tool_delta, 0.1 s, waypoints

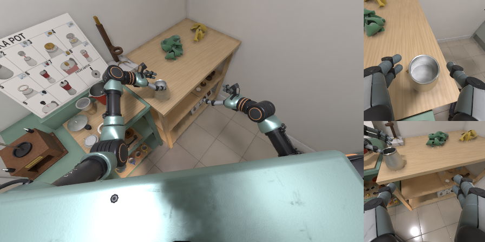R 170 518 427, -52 45 72, 81 0 59, 118, tips 0 -68 145, 12 67 147, -12 67 147. L -129 532 526, 66 59 46, 56 1 -83, 92, tips 0 55 146, 12 -54 147, -12 -54 147. Base. Camera 1429, 0 88 47, 100 0 0

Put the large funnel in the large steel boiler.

R501500500501500500501t500501501i500501500m500501500 L496497490500501500493t500496500i500504500m500504500
